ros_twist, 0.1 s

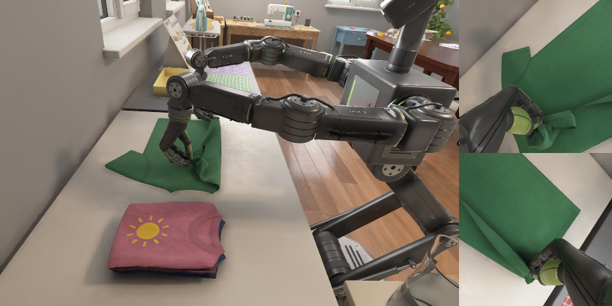R 559 -201 30, -68 0 -73, 73 0 -68, 0, tips 13 40 125, 21 52 126, 4 51 127, -13 48 121, -28 49 109. L 623 101 34, -50 1 -86, -86 0 50, 0, tips 14 -39 125, 23 -50 125, 3 -47 126, -12 -47 122, -27 -49 109. Base. Camera 558 815 495, -7 -85 -52, -100 4 7

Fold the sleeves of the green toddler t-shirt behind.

right_twist: {linear: {x: 0.007, y: -0.008, z: 0.010}, angular: {x: -0.03, y: -0.18, z: 0.01}}
right_gripper: {position: 0.008}
right_thumb: {thumb_x: -0.007, thumb_y: -0.219, thumb_z: 0.050}
right_index: {index_x: 0.008, index_y: 0.119, index_z: 0.010}
right_middle: {middle_x: 0.001, middle_y: 0.112, middle_z: 0.010}
right_ring: {ring_x: -0.010, ring_y: 0.094, ring_z: 0.002}
right_little: {little_x: 0.001, little_y: 0.114, little_z: 0.000}
left_twist: {linear: {x: 0.010, y: -0.001, z: 0.002}, angular: {x: -0.04, y: -0.18, z: 0.00}}
left_gripper: {position: 0.007}
left_thumb: {thumb_x: -0.011, thumb_y: 0.199, thumb_z: 0.040}
left_index: {index_x: 0.007, index_y: -0.122, index_z: 0.001}
left_middle: {middle_x: 0.000, middle_y: -0.102, middle_z: 0.009}
left_ring: {ring_x: -0.010, ring_y: -0.094, ring_z: 0.000}
left_little: {little_x: -0.002, little_y: -0.084, little_z: 0.000}
cmd_vel: {linear: {x: 0.000, y: 0.000}, angular: {z: 0.00}}
